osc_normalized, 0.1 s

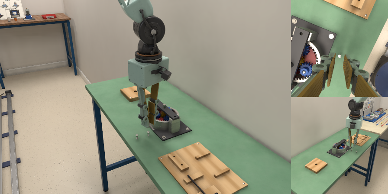R 709 -263 78, 1 0 -100, -99 -11 -1, 22. Base. Camera 256 -854 575, 52 71 -47, 80 -59 0

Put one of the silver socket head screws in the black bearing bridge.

[0.001, 0.003, -0.055, 0.000, 0.000, 0.000, 0.75, 0.000, 0.000, 0.000]
